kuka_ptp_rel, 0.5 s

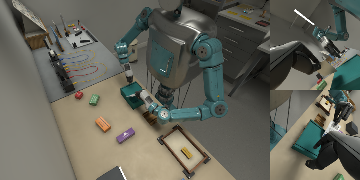R joints 37 27 -46 127 54 -100 -11, 331 -88 120, -5 -25 -97, 17 95 -26, 28, tips 15 17 124, 15 77 125, 6 44 74. L joints 11 40 -27 104 134 -51 -96, 379 85 148, 15 -83 -54, -9 54 -84, 0, tips 16 -38 123, 18 -48 125, 6 -45 62. Torso joints 333. Base. Camera 710 560 835, -37 -55 -74, -83 56 0

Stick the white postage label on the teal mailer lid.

R: PTP_REL {A1 -0.01, A2 -0.04, A3 -0.04, A4 -0.06, A5 -0.05, A6 0.02, A7 -0.01}
R: GRIP(29.0)
L: PTP_REL {A1 4.01, A2 -6.33, A3 -9.28, A4 -1.37, A5 -4.59, A6 -1.76, A7 -0.32}
